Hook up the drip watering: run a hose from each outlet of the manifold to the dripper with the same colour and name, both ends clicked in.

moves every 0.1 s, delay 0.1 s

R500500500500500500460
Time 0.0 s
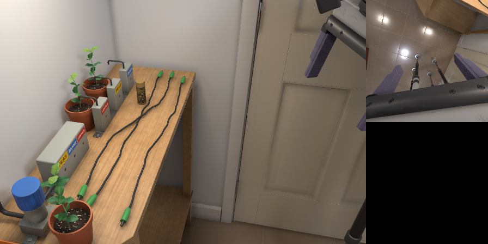C538 R552575355483598507465487593110e624569309

R496502505500501500460
R490506514500502500460e494491501
R483511526499504501500e493479505
R477515535498507502460e482477505
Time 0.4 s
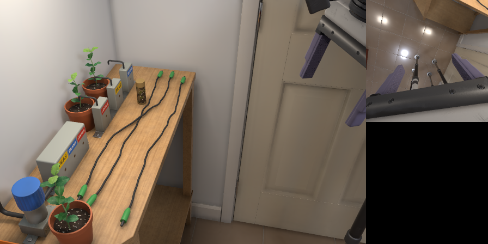C538 R548577360483598507468487594087e622565310

R471517542498510503460e467480503
R467519546498512503467e452486501
R466521549498512503500e443489502
R466521550498512503500e441488507
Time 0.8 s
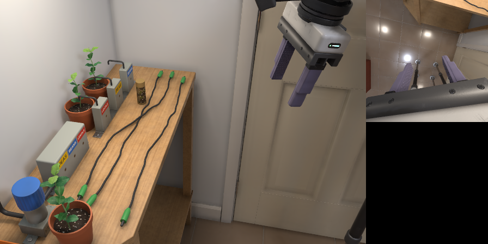C538 R536585378480598507483490598049e604558311

R466521550498512503500e439490511
R466521550498512503500e429502513
R466521550499512503500e427510516
R466521550499512504500e435505522
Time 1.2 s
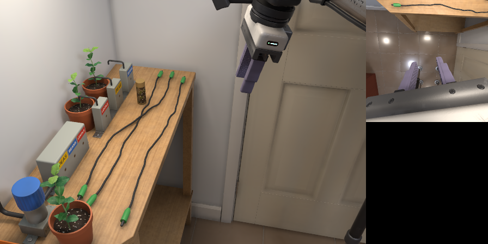C538 R524592396479597507498492600040e584556315

R466521550499512504500e436511526
R466520550499511504500e438514530
R465522550499511503500e444512534
R465522549499511504500
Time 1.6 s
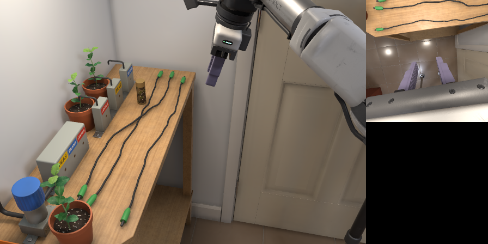C538 R510601416476597509514494599040e558560325

R466521549499512504500
R466521549499512504500
R466522549500511503500
R466523549500511503500
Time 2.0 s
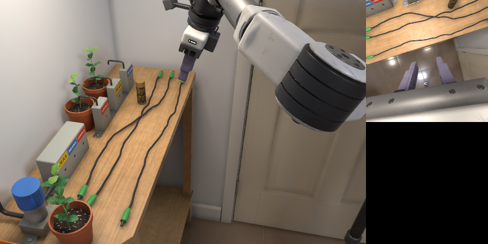C538 R497610436473596512531497595040e540562341

R466523549500511504500
R466523549500511504500
R466523549500511504500
R466524548500510503500
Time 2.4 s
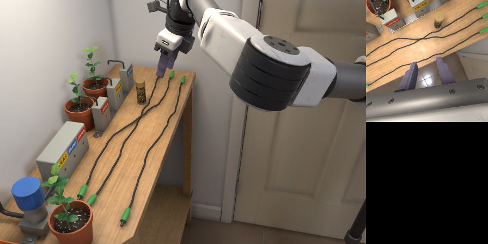C538 R483619456472595516545499589040e527567358

R469524543500508503500
R473522537
R480517527
R486514518
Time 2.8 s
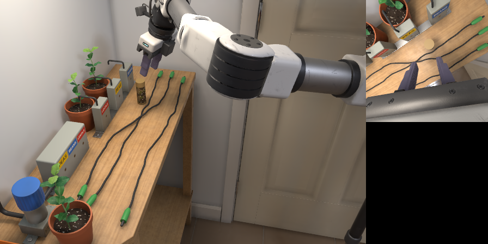C538 R471628473471594518553500585040e519573376

R491510509
R496504504
hold
hold
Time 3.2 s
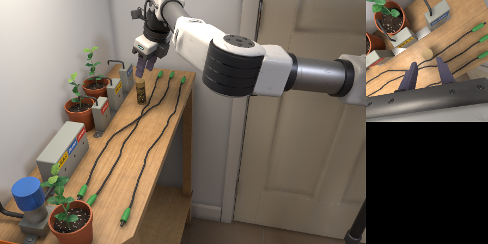C538 R468631477470594518553500585040e518576381

R499501501
R498507502
R497515504
R495522505
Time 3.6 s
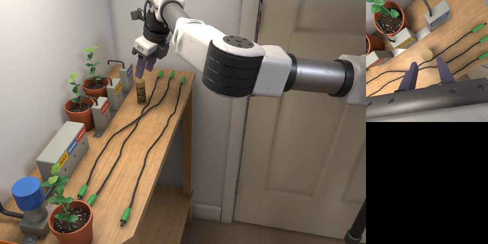C538 R468633477470594518553500585040e518577382

R493525506
R492524505
R494520504
R496514503
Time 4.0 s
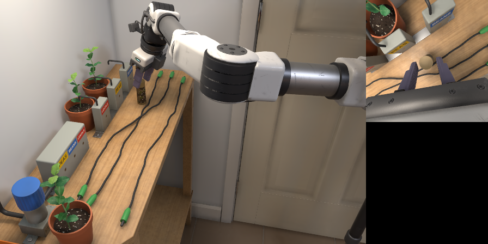C538 R465643479470594518553500585040e517582385

R497509502
hold
R500501500500501500500
hold
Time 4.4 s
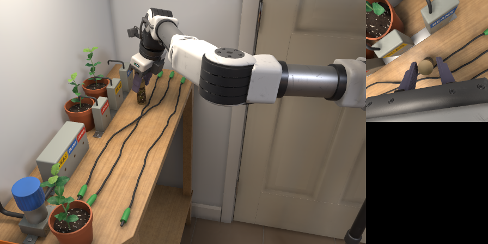C538 R464646480470594519553500585040e516584386

R500500500500500500497
hold
hold
R500500499500500500497
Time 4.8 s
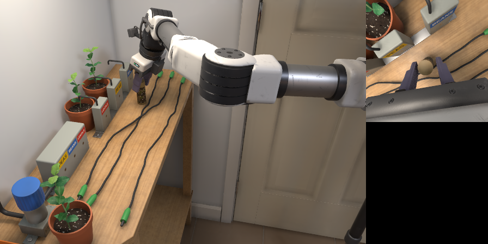C538 R464646480470594519553500585037e516584386

hold
R500500500500500500497
hold
R500500500500500500497
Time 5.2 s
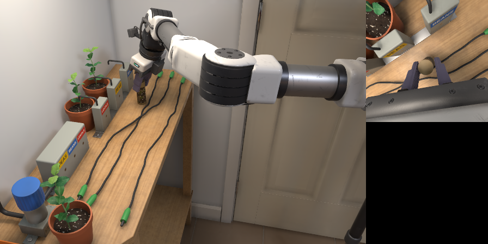C538 R464646480470594519553500585032e516584386

hold
R500500500500500500497
hold
R500500500500500500497
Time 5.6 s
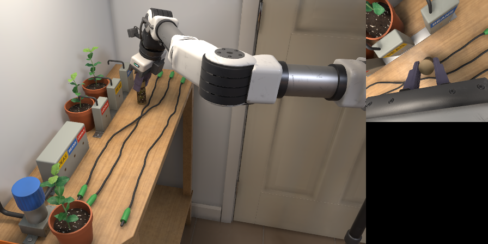C538 R464646480470594519553500585027e516584386

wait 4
R499492501500499500500
R498484502500496500500
R493479505500490500500
R489482508500484500500
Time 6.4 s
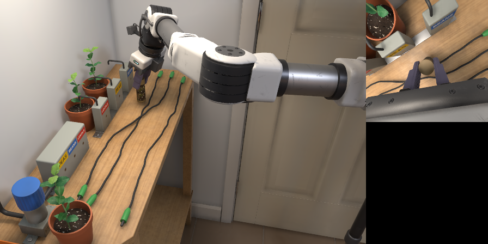C538 R464643480470594518551500586027e516582387

R485493512500479501500
R483505513500478501500
R487516510500485500500
R493521505500493500500
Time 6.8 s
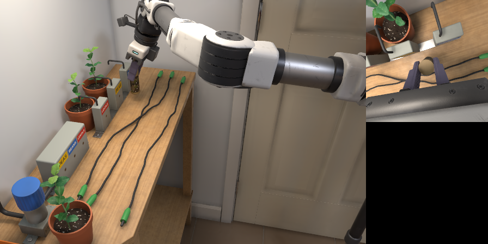C538 R458639485466594510527500596027e516580397

R498516501
R500509500
R500503500
hold
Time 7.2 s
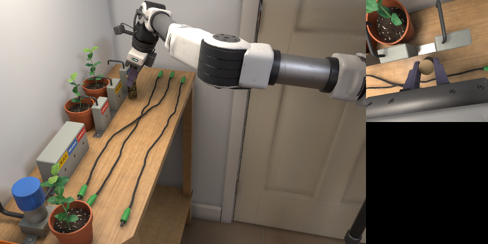C538 R456646486466594507521500598027e516584401

hold
R500501500500500500513
hold
hold
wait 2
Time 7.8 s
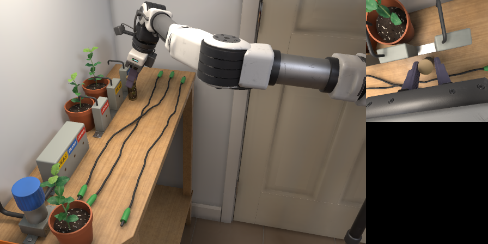C538 R456646486466594507521500598038e516584400

hold
hold
hold
R504489499
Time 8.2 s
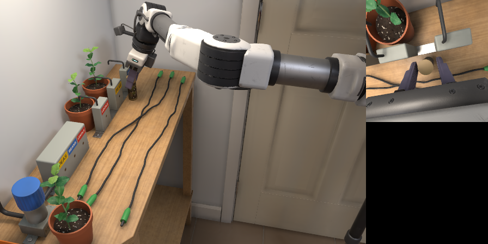C538 R456646486466594507521500598040e516584401

R508478496500499500500
R511473483500493500500
R511478468500485500485
R509486452500476500500
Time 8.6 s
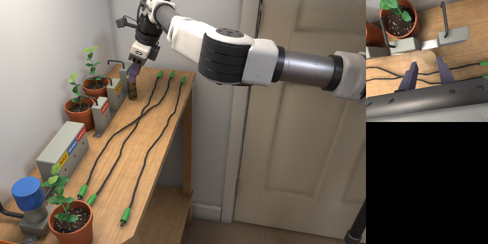C538 R460638481465594505514500599040e516580397

R508494441500471499500
R507501435500469499500
R506504434500469499500
R505506434500470500500
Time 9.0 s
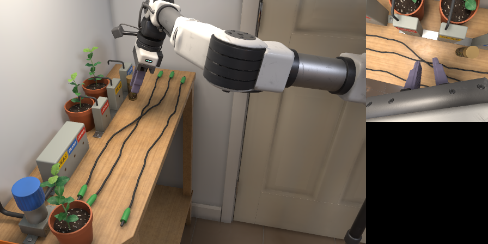C538 R463636454467594490469499595025e519573378

R504506434500470500500
R504507434499471499500e511501463
R504508434499472499500
R504509435500472499500
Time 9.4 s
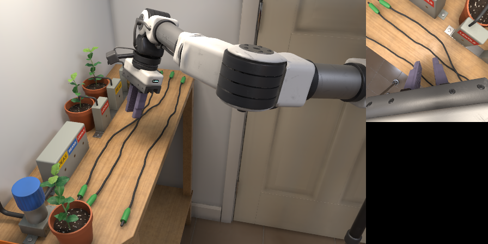C538 R464639430473594479437500578025e522573366

R504510435500472500500
R504511435500473500500
R504512435500475500500
R504512436500475499500
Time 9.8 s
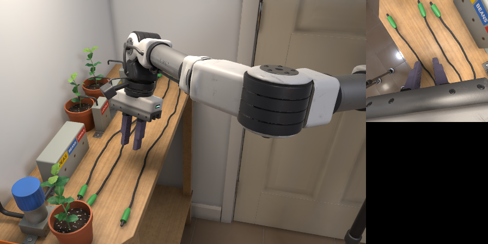C538 R466643404483594471412499548025e529574351

R503513438500477499500
R502514446500483500500
R502513456500490500500
R501511468
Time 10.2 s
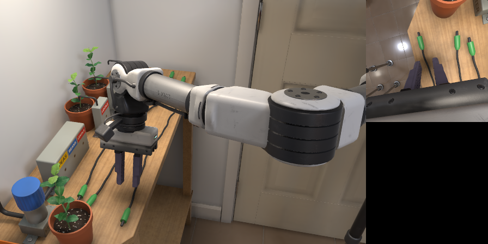C538 R467648380493595468402500522025e536576340

R500510479
R500507490500500500500
hold
hold
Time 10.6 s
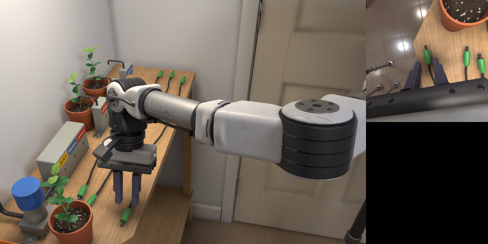C538 R467652372494595468402500519025e539578335

hold
R499504499
R499508497
R498512496
R498514495500501500500
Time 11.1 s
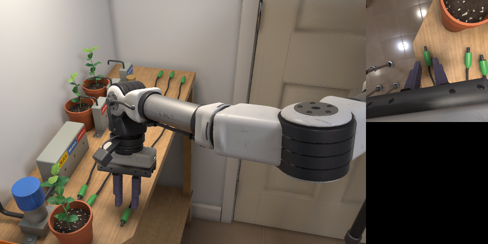C538 R467654371494595468402500519025e539579335

R498513496
R499511496
R500508497
R500505498
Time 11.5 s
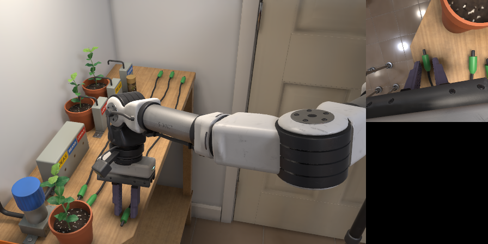C538 R466659370494595468402500520025e539581335

hold
R500503499
R500503499499500500475
hold
hold
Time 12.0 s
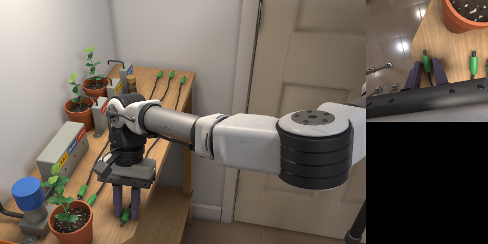C538 R466659370493594468402500520024e539582335

hold
hold
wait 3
R500495501500503499500
R498487504500508499500
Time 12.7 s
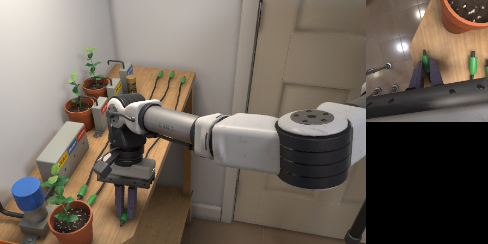C538 R466659370492594468402499520013e539582335

R494482508499516500500
R492483511499524500500
R488486513499529500500
R487488514499531501500
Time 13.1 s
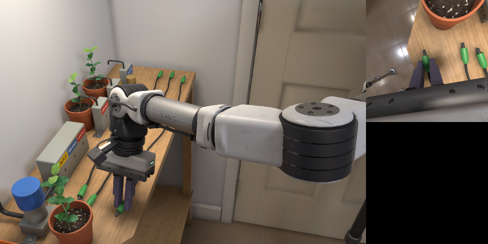C538 R464654372486594469409500540013e540578335

R486492515499532501500
R486493515499533501500
R485495515499533501500
R485496515500532501500
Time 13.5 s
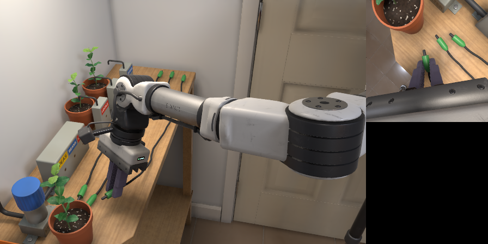C538 R458650378472593476435500576013e541576334

R484498515500532501500
R484499515500532502500
R483501516500533502500
R483502516500532501500
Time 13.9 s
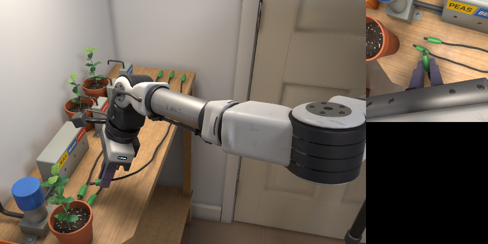C538 R452648385463592491476500597013e542577333

R484503514500528501500
R485504512500523501500
R486506510500514501500
R488508509
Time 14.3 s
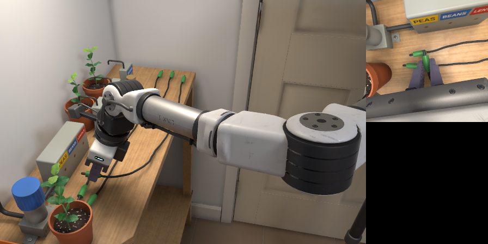C538 R445649390460591506516500599013e540582333

R493507505500501500500
hold
hold
hold
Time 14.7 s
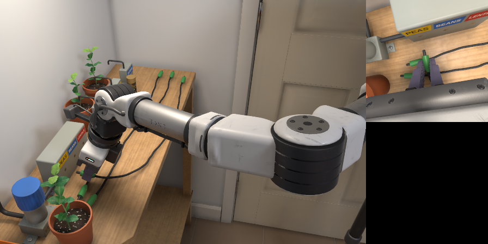C538 R442652393460591508521500598013e538585336

R499499501500500499500
R497499501500500498500
R496498501499500497500
R495498501499500497500
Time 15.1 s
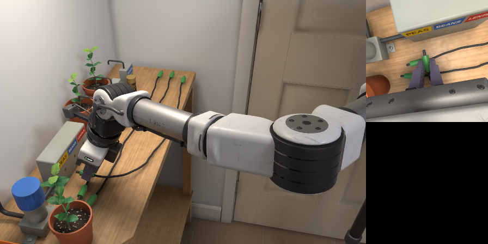C538 R441651393461592508521500598013e537585336

R495498501499500497500
R495499501
R495499502500500498500
R494499501
